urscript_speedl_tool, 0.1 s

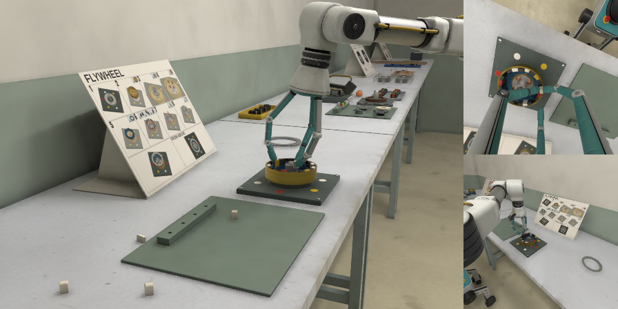R 138 283 995, -15 99 1, -54 -7 -84, 31, tips 0 -8 201, 9 6 200, -40 23 199. Base. Camera 356, 0 26 96, 100 0 0

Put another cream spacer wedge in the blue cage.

speedl(in_tool([-0.003, 0.002, 0.005, 0.02, -0.02, 0.00]), a=5)
rq_move(231)
set_thumb([0.000, 0.000, 0.000])
set_index([0.000, 0.000, 0.000])
set_middle([0.000, 0.000, 0.000])
set_base([0.000, 0.000, 0.00])
